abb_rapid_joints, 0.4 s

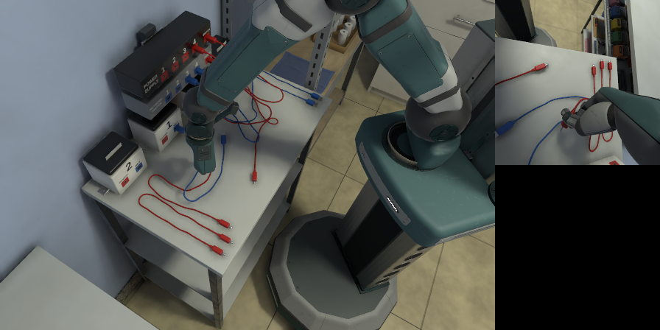R joints 20 38 109 27 -110, 502 -203 92, 7 -63 -77, 6 78 -63, 0, tips 44 52 115, 20 46 121, 5 40 64. Torso joints 714. Base. Camera 575 335 841, -20 -53 -82, -96 29 5
MoveAbsJ [20.3,38.0,108.8,27.5,-109.9], vmax, fine, tool0;
g_MoveTo 0.0;
Set_thumb [43.9,51.8,114.9];
Set_index [20.0,45.8,121.2];
Set_middle [5.5,40.2,64.0];
Set_torso [714.1];
Set_base [0.0,0.0,0.0];

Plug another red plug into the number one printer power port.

MoveAbsJ [24.3,45.0,103.0,24.3,-142.6], vmax, fine, tool0;
Set_thumb [26.3,53.6,117.2];
Set_index [20.1,41.9,119.2];
Set_middle [5.5,40.3,64.0];
